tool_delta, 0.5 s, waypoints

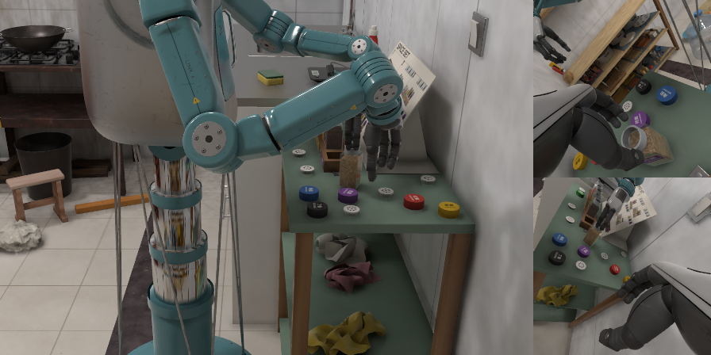R 217 467 1080, 0 100 0, 49 0 87, 54, tips 15 12 124, 21 81 126, 4 81 125. L 218 556 1451, 0 100 0, 16 0 99, 48, tips 15 -15 125, 21 -78 126, 4 -78 125. Base. Camera 680, 1 41 91, 100 -1 0

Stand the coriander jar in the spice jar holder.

R500500500500500500499t500501500i500500500m500500500 L500500516500500500481t500491500i500514500m500509500 B500500500
